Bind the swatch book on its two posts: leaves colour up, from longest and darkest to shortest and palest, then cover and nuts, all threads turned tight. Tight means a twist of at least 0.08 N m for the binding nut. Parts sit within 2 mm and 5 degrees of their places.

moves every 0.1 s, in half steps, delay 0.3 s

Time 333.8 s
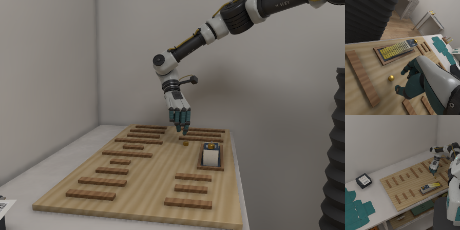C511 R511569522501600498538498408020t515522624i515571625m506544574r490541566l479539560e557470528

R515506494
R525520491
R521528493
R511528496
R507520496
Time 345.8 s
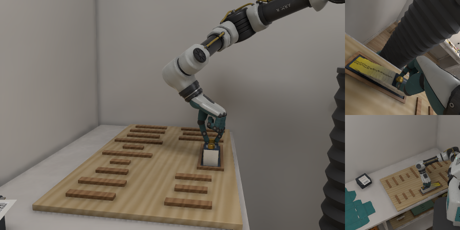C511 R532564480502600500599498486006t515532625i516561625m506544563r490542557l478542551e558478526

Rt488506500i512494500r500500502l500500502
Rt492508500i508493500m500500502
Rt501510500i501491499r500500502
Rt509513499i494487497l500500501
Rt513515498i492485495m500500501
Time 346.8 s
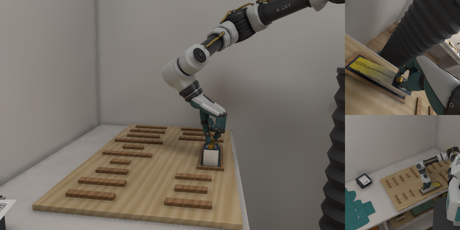C511 R533564480502600500599498486000t505537625i526556626m506543570r490540562l478541556e558478526

Rt512515495i494486494m500500501
Rt512516494
hold
Ri499484494l501499501
Rt503499499i497502499
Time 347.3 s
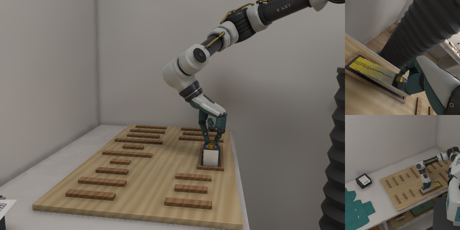C511 R533564480502600500599498486004t510533625i520559626m506543570r490540563l478541556e558478526

Rt502496499i498505499
Rt500496500i500505500
Rt496498500i504503500
Rt490501500i509499500
Rt486505500i512495500
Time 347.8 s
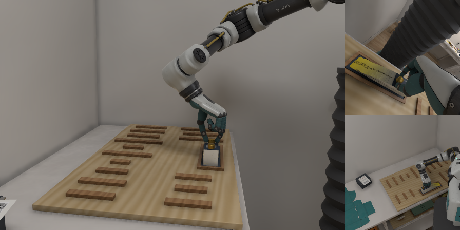C511 R532564480502600500599498486009t516529624i516563625m506544571r490540563l479540557e558478526

Rt488507500i511493500
Rt496509500i504492499
Rt506512499i497488497
Rt512515498i492485495
Rt514509499i493489496
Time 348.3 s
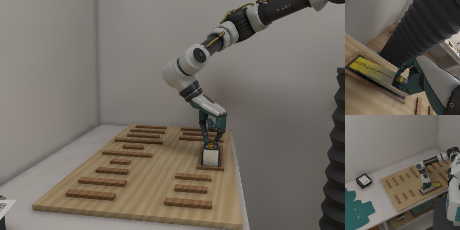C511 R533564480502600500599498486006t502531625i528561626m506544571r490540563l479540557e558478526

Rt514509499
Rt514509498
Rt513512497i495488495
Rt513513495
Rt512515495i495487494
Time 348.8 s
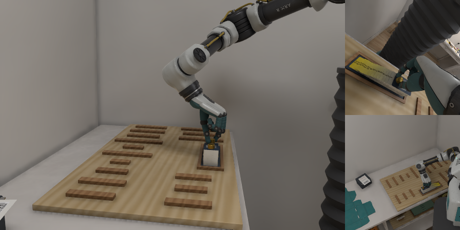C511 R533564480502600500599498486000t506536625i525556625m506544571r490540563l479540557e558478526

Rt512516494i496486494
Rt511517494
Ri498484494
Rt503500500i497501500
Rt501497500i497503500
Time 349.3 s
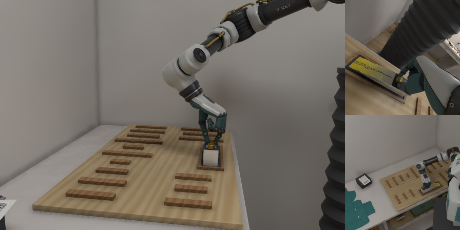C511 R533564480502600500599498486004t512532625i519560626m506544571r490540563l479540557e558478526

Rt500496499i499505499
Rt498497499i502503499
Rt493499500i507501500
Rt488503500i512497500
Rt487507500i512494500
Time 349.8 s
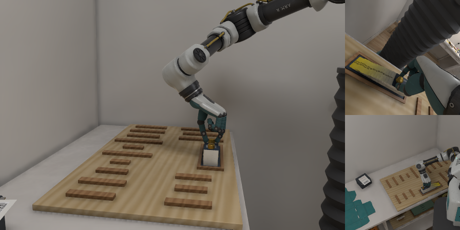C511 R532564480502600500599498486010t515529625i515564625m506544571r490540563l479540557e558478526

Rt492509500i507493500
Rt502511499i499490498
Rt511514498i494486496
Rt513515497i492485495
Rt514508499i494489497
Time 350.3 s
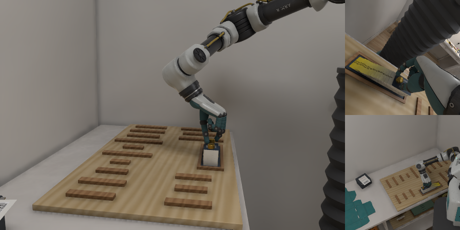C511 R533564480502600500599498486004t501533625i529560625m506544571r490540563l479540557e558478526

Rt514508499i495489496
Rt514510498i495488495
Rt513512496i495488494
Rt513514495i494487493
Rt512515494
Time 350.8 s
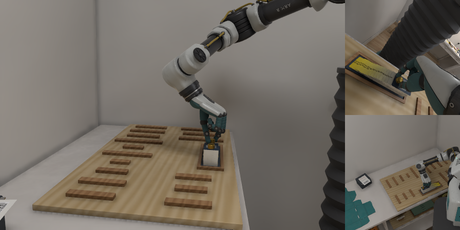C511 R533564480502600500599498486000t506535625i526556626m506544571r490540563l479540557e558478526

Rt512516494i496485494
Rt510518494
hold
Rt501499500i498502500
Rt501496500i499505500
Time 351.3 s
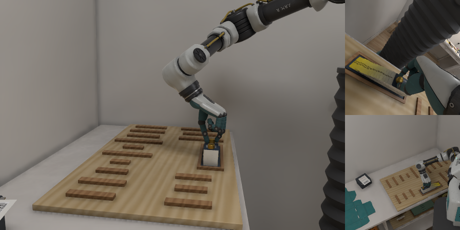C511 R533564480502600500599498486005t513532625i518560626m506544571r490540563l479540557e558478526

Rt499496500i500505500
Rt495498499i505502499
Rt489501500i510499500
Rt487506500i513495500
Rt490508500i510493500
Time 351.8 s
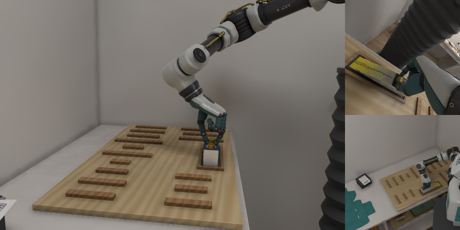C511 R532564480502600500599498486011t515528625i516565626m506544571r490540563l479540557e558478526

Rt498510499i502491499
Rt507513499i495487497
Rt513515498i492484495
Rt514509499i494489496
Rt514509498
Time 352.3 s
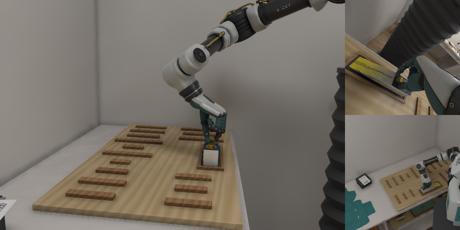C511 R533564480502600500599498486000t502537625i529556625m506544571r490540563l479540557e558478526

Ri494489495
R502498499t513511496
Rt513513496i494487494
Rt513515495
Rt512516494i496486493
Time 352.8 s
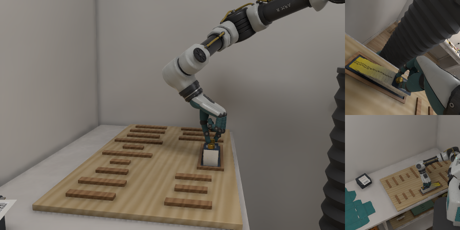C511 R533564480502600500599498486000t506535625i526557626m506544571r490540563l479540557e558478526

hold
Rt509518494
Rt503500499i497501500
Rt502497499i498504500
Rt501496499i498505500
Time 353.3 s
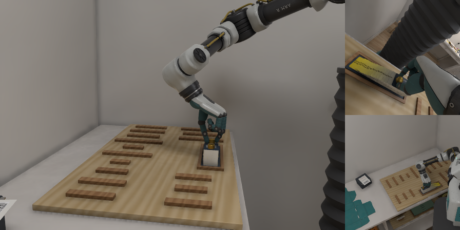C511 R533564480502600500599498486005t514532625i518560625m506544571r490540563l479540557e558478526

Rt497497500i502503500
Rt491500500i508500500
Rt487504500i512496500
Rt488507500i512493500
Rt495508500i506492499
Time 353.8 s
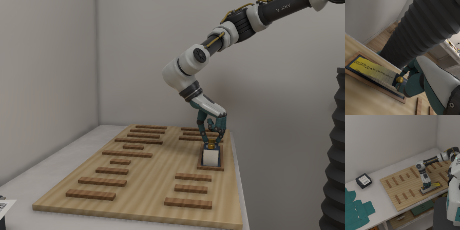C511 R533564480502600500599498486012t514528624i517565626m506544571r490540563l479540557e558478526

Rt504512500i498489498
Rt511515498i492485495
Rt512515497i492485495
Rt514509498i494490496
hold
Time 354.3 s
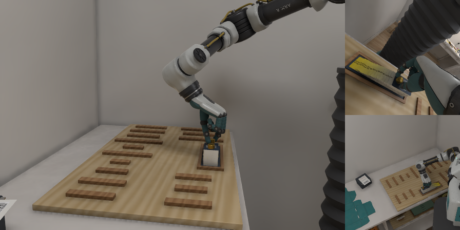C511 R533564480502600500599498486000t503537625i528555625m506544571r490540563l479540557e558478526

Rt514510498i495489495
Rt513513496i495488494
Rt513514495i495487494
Rt512516494
Ri497485494
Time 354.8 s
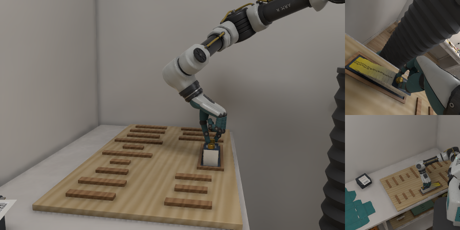C511 R533564480502600500599498486001t507534625i525557626m506544571r490540563l479540557e558478526

Rt509518494
hold
Rt502498499i498503500
Rt501496499i499505500
Rt499496500i501505500
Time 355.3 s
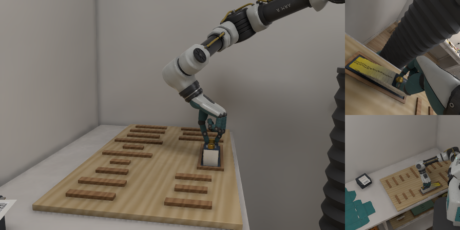C511 R533564480502600500599498486005t515532625i517560626m506544571r490540563l479540557e558478526

Rt494498500i506502500
Rt488502500i511498500
Rt486507500i512494500
Rt491508500i508493500
Rt500510499i501491498
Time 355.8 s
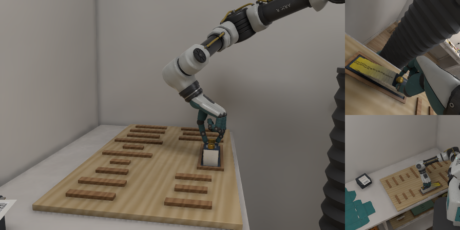C511 R533564480502600500599498486012t512527625i520565626m506544571r490540563l479540557e558478526

Rt509514498i494486496
Rt513515497i492484494
Rt514509499i494489496
hold
Rt514509498i494489495
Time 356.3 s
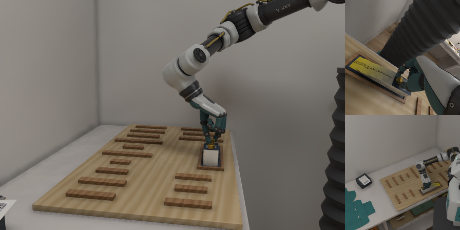C511 R532564480502600500599498486000t503538624i528555625m506544571r490540563l479540557e558478526

Rt513512496
Rt513513495i494487494
Rt513515495
Rt512516494i496486493
Ri497485494
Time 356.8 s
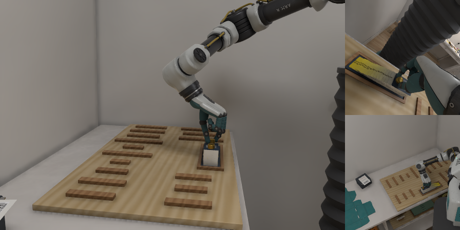C511 R533564480502600500599498486001t507534625i524557626m506544571r490540563l479540557e558478526

Rt509518494
Rt503499500i497502500
Rt501496500i498505500
Ri499505500
Rt497498500i504503500
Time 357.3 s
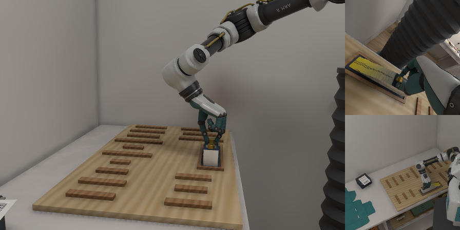C511 R533564480502600500599498486005t515532625i516561626m506544571r490540563l479540557e558478526

Rt491501500i510499500
Rt487505500i513495500
Rt488507500i511493500
Rt496509499i504492499
Rt506512498i496488497
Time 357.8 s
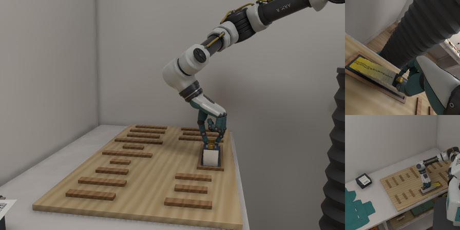C511 R533564480502600500599498486011t512528625i520565626m506544571r490540563l479540557e558478526

Rt512515498i492485495
Rt514509499
Rt514509499i494489496
Rt514509498
R502498499t513511497i494488495
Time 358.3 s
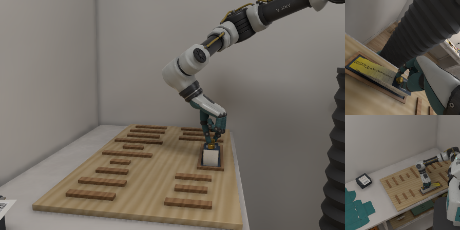C511 R532564480502600500599498486000t504538625i527555625m506544571r490540563l479540557e558478526

Rt513513496i495487494
Rt512515495i495487494
Rt512516494
Rt511517494i497485494
hold
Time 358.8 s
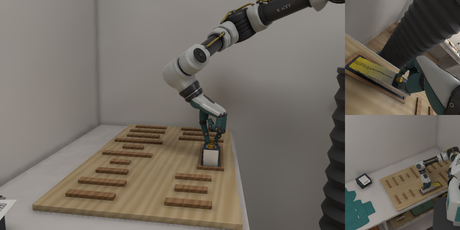C511 R533564480502600500599498486003t509533626i522558626m506544571r490540563l479540557e558478526

Rt503500499i496501499
Rt502498499i498504499
Rt501496499i498505499
Rt499497500i502504500
Rt493499500i507501500
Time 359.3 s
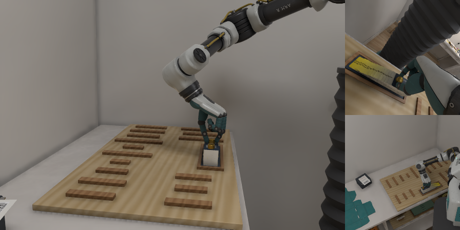C511 R533564480502600500599498486007t515530625i516561626m506544571r490540563l479540557e558478526

Rt487504500i512497500
Rt486507500i512493500
Rt492508500i507492500
Rt502511500i499490499
Rt511514498i493486496
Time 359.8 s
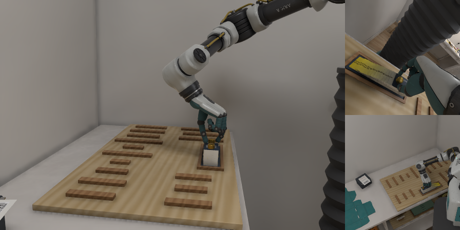C511 R533564480502600500599498486011t509528625i523564625m506544571r490540563l479540557e558478526

Rt513515497i492485494
Rt514509498i494489496
Ri495489496
Rt514510497i495489495
Rt513512496i495488494
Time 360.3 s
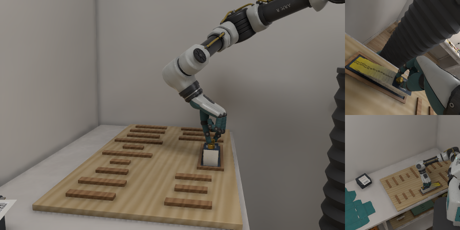C511 R533564480502600500599498486000t503538625i526555625m506544571r490540563l479540557e558478526

Rt513514495i495487494
hold
Rt511517494i496485494
hold
hold
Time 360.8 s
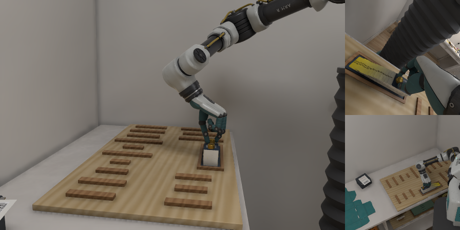C511 R533564480502600500599498486003t510533625i521559626m506544571r490540563l479540557e558478526

Rt502499499i499502500
Rt501496499i500505500
Rt500496500i501505500
Rt495498500i505503500
Rt489502500i510499500
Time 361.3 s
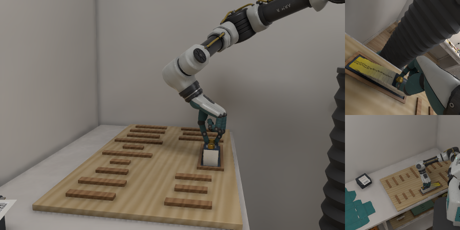C511 R533564480502600500599498486006t515531625i515561626m506544571r490540563l479540557e558478526

Rt486506500i512495500
Rt490508500i510493500
Rt498510500i502491499
Rt508513499i496487497
Rt513515497i492484494
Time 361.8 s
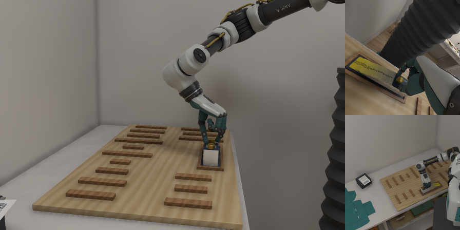C511 R533564480502600500599498486009t505529625i525563626m506544571r490540563l479540557e558478526

Rt515509499i494489496
hold
Rt514509498i494489495
Rt513511496
Rt513513495i494487494
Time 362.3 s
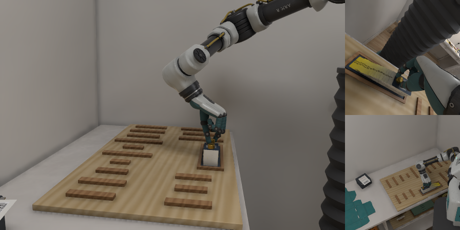C511 R533564480502600500599498486000t505537625i527555625m506544571r490540563l479540557e558478526

hold
Rt512516494i495486493
Rt511517494i496485494
Rt510518494
Rt503500500i498501500
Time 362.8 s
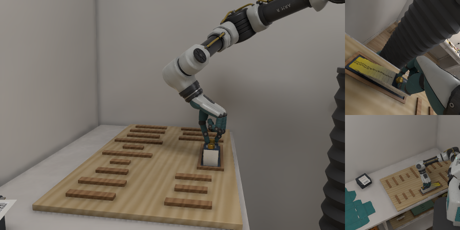C511 R533564480502600500599498486003t510533625i521559626m506544571r490540563l479540557e558478526

Rt501497500i500504500
Rt501496500i500505500
Rt497497499i503503499
Rt491500500i508500500
Rt487504500i512496500
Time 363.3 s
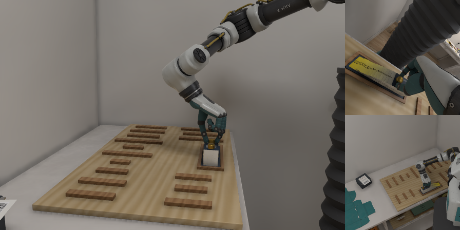C511 R532564480502600500599498486009t515529625i515563626m506544571r490540563l479540557e558478526

Rt488507500i512493500
Rt495509499i506492499
Rt504512499i498489498
Rt511515498i492486496
Rt512514498i492485495
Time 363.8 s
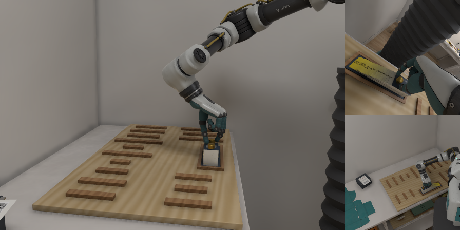C511 R533564480502600500599498486005t502532625i529560626m506544571r490540563l479540557e558478526

Rt514509499i494489496
Rt514509498i495489495
Rt514511497
Rt513513496i495488494
Rt513514495i495487494
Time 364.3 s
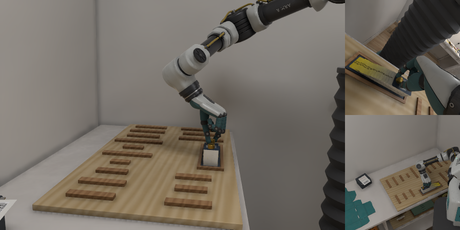C511 R533564480502600500599498486000t504537625i526555626m506544571r490540563l479540557e558478526

Rt512516494
Rt512517494i497485494
Ri498484494
hold
Rt502498499i498503499
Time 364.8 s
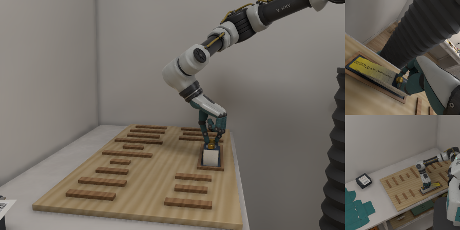C511 R533564480502600500599498486004t511532625i520559626m506544571r490540563l479540557e558478526

Rt500496499i499505500
Rt497496499i501505500
Rt493499500i506502500
Rt488503500i511498500
Rt486507500i512494500
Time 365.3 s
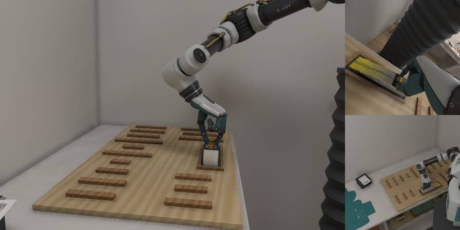C511 R533564480502600500599498486010t516529625i515563625m506544571r490540563l479540557e558478526

Rt491508500i509493500
Rt500510500i501491499
Rt509513498i494487496
Rt513515497i492484494
Rt514509499i494489496
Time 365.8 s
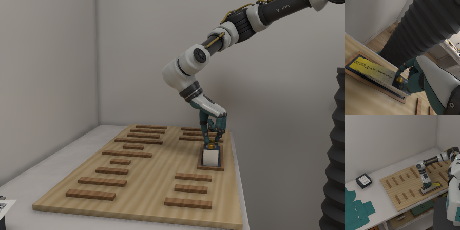C511 R533564480502600500599498486004t501533625i529560626m506544571r490540563l479540557e558478526

Rt514508499
Rt514509498i494489495
R502498499t513511496
Rt513513495i495487494
Rt512515495i495486494
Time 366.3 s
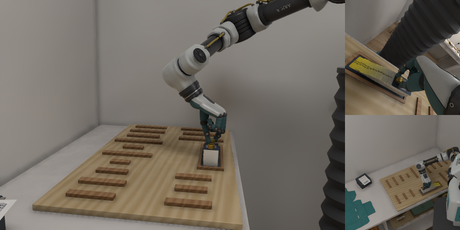C511 R533564480502600500599498486000t505536625i526556626m506544571r490540563l479540557e558478526

Rt512516494
Rt511517494
Ri500484494
Rt503500500i498502500
Rt502496500i498505500
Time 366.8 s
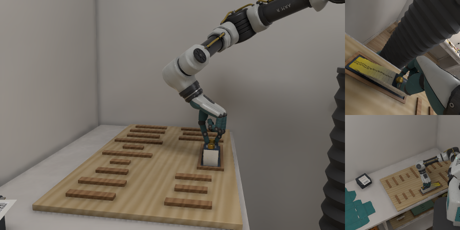C511 R533564480502600500599498486005t512532625i518560626m506544571r490540563l479540557e558478526

Rt500496500i499505500
Rt497497500i504503500
Rt490501500i509500500
Rt487505500i513495500
Rt488508499i511493499
